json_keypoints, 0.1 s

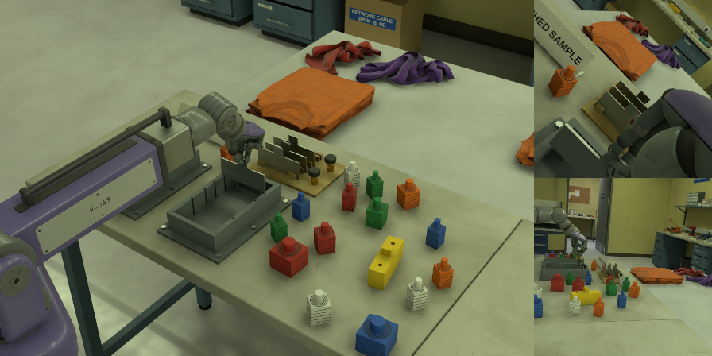R 654 244 131, 3 4 -100, 83 56 5, 0, tips 15 42 121, 23 58 122, 6 55 122, -8 28 64, -17 31 56. Base. Camera 2 -1077 1115, 39 72 -58, 87 -50 -3
{"arm": {"points": [650.2, 238.7, 251.3, 645.9, 238.2, 131.0, 662.5, 249.3, 132.0], "thumb": [15.2, 42.1, 121.2], "index": [23.1, 57.9, 121.6], "middle": [6.4, 54.7, 122.4], "ring": [-7.7, 28.5, 64.3], "little": [-16.6, 31.2, 56.2]}, "base": [0.0, 0.0, 0.000]}

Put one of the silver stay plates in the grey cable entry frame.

{"arm": {"points": [648.8, 239.7, 252.2, 645.8, 238.9, 131.9, 662.7, 249.5, 133.0], "thumb": [13.8, 50.4, 117.9], "index": [22.5, 55.1, 120.7], "middle": [5.4, 48.5, 119.7], "ring": [-7.9, 28.6, 64.0], "little": [-16.3, 30.8, 57.3]}}
